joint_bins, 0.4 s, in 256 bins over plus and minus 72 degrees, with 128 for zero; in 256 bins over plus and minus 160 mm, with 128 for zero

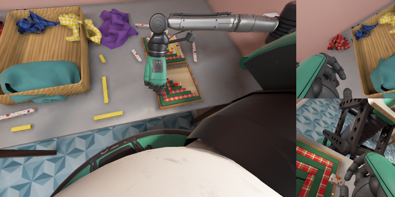R joints 68 65 -81 119 105 -87 -103, 293 -194 52, 3 -1 -100, -90 44 -3, 4, tips 18 33 107, 18 58 108, 7 45 63, -10 42 56, -22 41 51. L joints 48 70 -14 122 68 -93 35, 467 314 303, 0 0 -100, -100 -1 0, 9, tips 18 -30 107, 18 -65 108, 7 -43 74, -10 -41 66, -21 -39 59. Torso joints 245. Base. Head -27 61. Camera 108 -30 493, 32 -23 -92, -46 -89 6

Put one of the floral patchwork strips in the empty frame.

125 141 130 118 124 116 93 1 128 128 128 128 128 128 128 128 128 128 128 128 128 128 128 128 128 128 128 128 128 128 23 128 128 128 128 128 128 128 128 128 128 128 128 128 128 128 128 128 128 128 128 128
